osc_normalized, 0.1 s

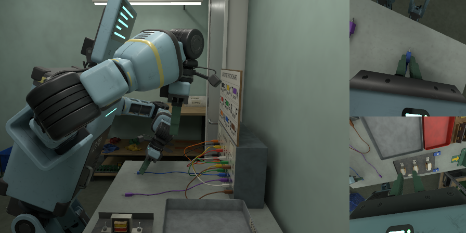R 396 -344 350, -12 1 -99, -1 -100 0, 25. L 249 135 34, -49 -8 -87, -15 99 -1, 11. Base. Camera 399 -988 508, 0 98 -19, 100 0 0

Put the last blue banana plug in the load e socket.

[0.000, 0.000, 0.000, 0.000, 0.000, 0.000, 0.55, 0.075, -0.001, 0.102, 0.000, -0.004, 0.240, 1.00, 0.000, 0.000, 0.000]
